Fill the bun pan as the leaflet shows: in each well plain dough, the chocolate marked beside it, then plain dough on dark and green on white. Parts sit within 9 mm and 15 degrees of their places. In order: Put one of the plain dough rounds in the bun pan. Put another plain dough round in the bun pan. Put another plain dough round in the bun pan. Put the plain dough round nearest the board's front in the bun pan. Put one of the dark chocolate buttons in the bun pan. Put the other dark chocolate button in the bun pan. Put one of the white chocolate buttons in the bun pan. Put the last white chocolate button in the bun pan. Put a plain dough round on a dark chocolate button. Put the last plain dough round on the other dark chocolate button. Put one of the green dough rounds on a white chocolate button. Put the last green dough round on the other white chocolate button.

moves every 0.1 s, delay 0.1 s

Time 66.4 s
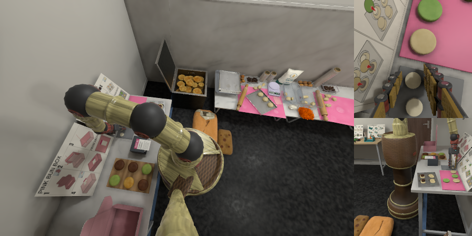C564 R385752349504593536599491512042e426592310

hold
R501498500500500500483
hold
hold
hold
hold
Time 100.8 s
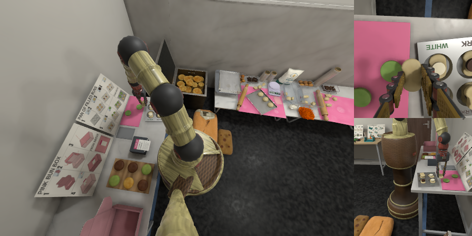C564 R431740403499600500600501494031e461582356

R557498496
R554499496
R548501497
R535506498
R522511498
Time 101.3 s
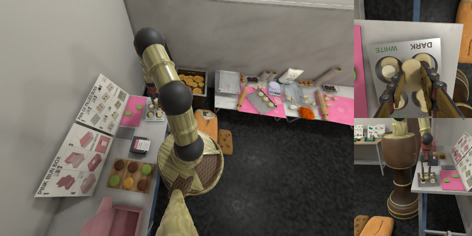C564 R458741402499600500600501494031e476577360

R510512498
R502509499
R500506499
R500503499
R501501499
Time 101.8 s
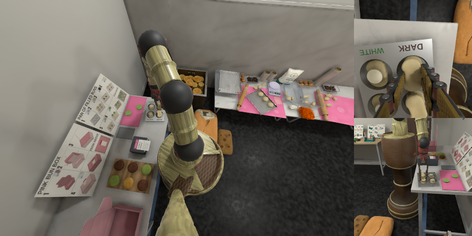C564 R462746402500600500600500494031e479581363

hold
hold
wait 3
R499498498
hold
hold
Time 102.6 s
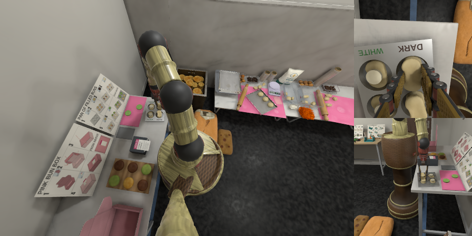C564 R462747402500600500600500494031e478581363

hold
R501499499500500500525
hold
hold
hold
hold
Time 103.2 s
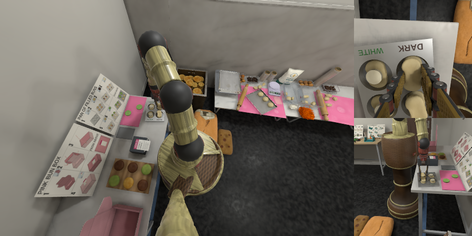C564 R462747402500600500600500494032e478582363

hold
R500498499
hold
hold
hold
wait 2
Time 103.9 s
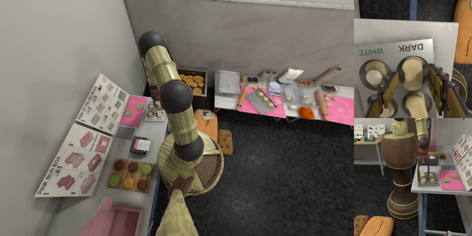C564 R462747402500600500600500494056e478582363

hold
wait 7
R499489498501500500512
R496481498502500500500
R483479497506500501500
R468484495509499501500
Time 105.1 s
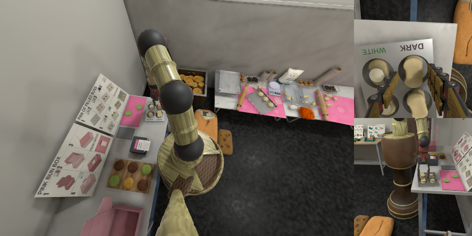C564 R461743401500600501600500494056e478578361

R455490494511499501500
R449496494512499501500
R446499494513499502500
R447498494513500502500
R450497494513500502500
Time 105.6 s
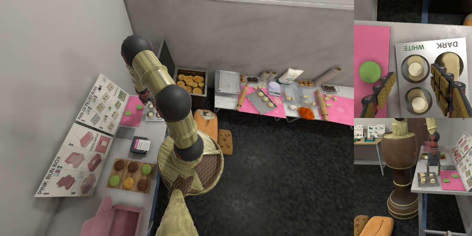C564 R439740399498598521600502496068e467578347

R453498494512499502500
R461499495510499502500
R471499497508500502500
R485498499
hold
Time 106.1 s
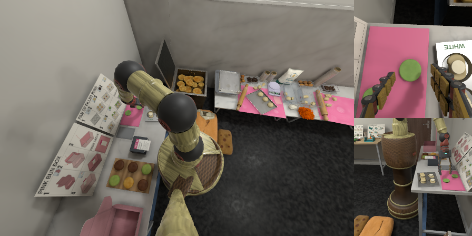C564 R416740398496592539600505497068e461588331

hold
hold
hold
hold
hold
R502499500
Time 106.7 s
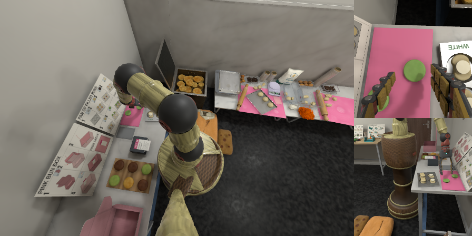C564 R415740398496592540600506497068e461589330

hold
hold
hold
R501504503493500499500
R500510507486500498500
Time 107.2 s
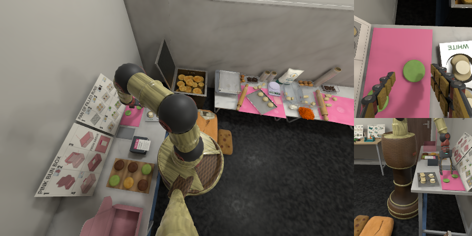C564 R415740398496592539600506497068e461589331

R500515509482500498500e481503543
R501516508482500498500
R501513506482500498500
R501514503482500498500
R499514502487500500500
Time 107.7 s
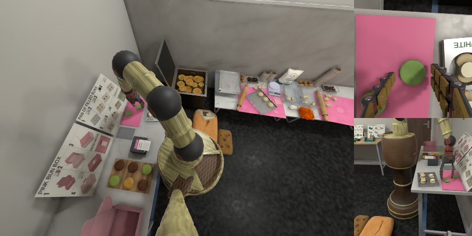C564 R415748402500600509600500496068e454591349

R500514500494500501500
R501508499
R501502498500500500500
hold
hold
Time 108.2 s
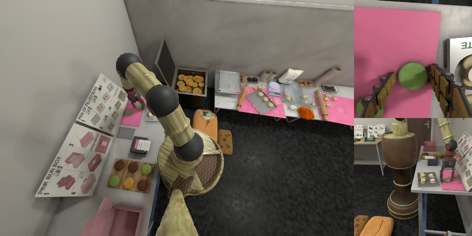C564 R415753402500600500600500496068e453598355

R500498499500500500463
hold
hold
hold
hold
hold
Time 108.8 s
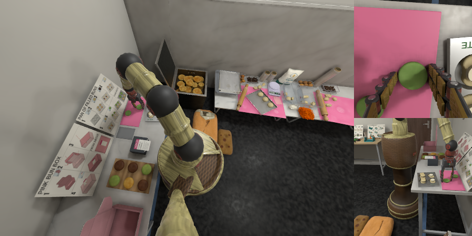C564 R415753402500600500600500496057e453598355

hold
hold
hold
hold
hold
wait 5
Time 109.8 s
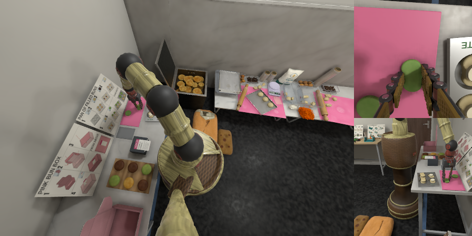C564 R415753402500600500600500496031e453598355

R500498498
hold
R500498498
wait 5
R501497499
R501490499
R502481499
R509472499
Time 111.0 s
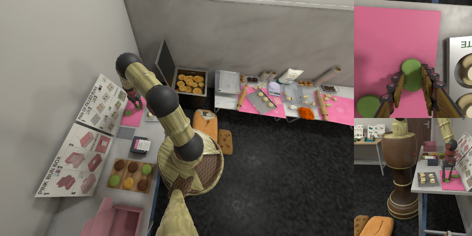C564 R415752402500600500600500496031e454597354

R519468498
R534475499
R546486499
R550496499
R545501500
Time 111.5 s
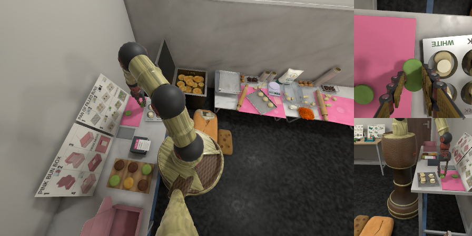C564 R428740402500600500600500496031e463585353

R532507499
R519511499
R508511498
R502508498
R501505498
